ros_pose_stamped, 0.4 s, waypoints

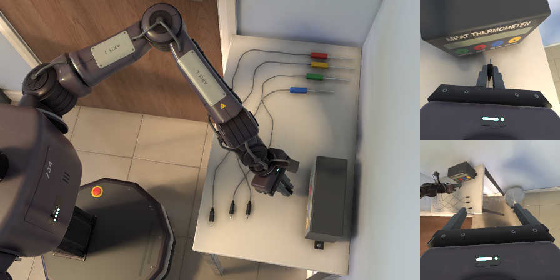R 416 -262 312, 57 38 -73, 13 -92 -37, 110. L 652 154 55, 51 -16 -85, -29 -96 0, 12. Base. Camera 590 -180 1220, -13 35 -93, 98 18 -7
right_pose: {position: {x: 0.4155, y: -0.2625, z: 0.3119}, orientation: {x: -0.931, y: -0.006, z: -0.306, w: 0.200}}
right_gripper: {position: 0.1100}
left_pose: {position: {x: 0.6522, y: 0.1544, z: 0.0547}, orientation: {x: 0.950, y: -0.143, z: 0.273, w: 0.043}}
left_gripper: {position: 0.0115}
base: {forward: 0.0000, left: 0.0000, turn_left: 0.000}

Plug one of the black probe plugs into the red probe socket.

right_pose: {position: {x: 0.4155, y: -0.2627, z: 0.3118}, orientation: {x: -0.930, y: -0.006, z: -0.307, w: 0.200}}
left_pose: {position: {x: 0.6695, y: 0.1631, z: 0.0524}, orientation: {x: 0.962, y: -0.019, z: 0.274, w: 0.005}}
left_gripper: {position: 0.0000}
